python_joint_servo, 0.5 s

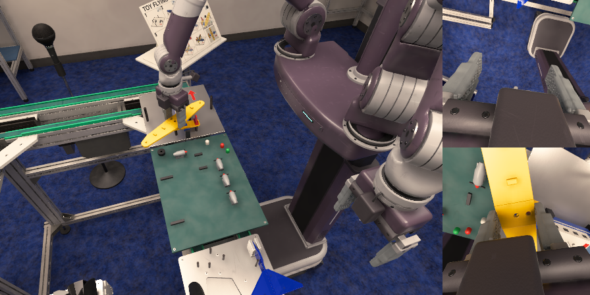R joints -2 38 26 89 0 26 -31, 470 -172 1041, 0 0 -100, 54 -84 0, 51. L joints 48 -2 18 121 0 43 -48, 252 399 1234, 0 0 -100, 0 -100 0, 94. Torso joints 907. Base. Camera 563 522 1685, -23 -62 -75, -95 32 3
right.servo_j([-0.040, 0.669, 0.451, 1.561, -0.001, 0.456, -0.533])
right.gripper.move(0.051)
left.servo_j([0.834, -0.029, 0.309, 2.106, 0.001, 0.757, -0.835])
left.gripper.move(0.094)
torso.move(0.907)
base.move(0.000, 0.000, 0.000)

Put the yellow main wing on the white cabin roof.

right.servo_j([0.175, 0.659, 0.419, 1.667, 0.004, 0.402, -0.397])
right.gripper.move(0.040)
left.servo_j([0.834, -0.046, 0.341, 2.088, 0.000, 0.760, -0.834])
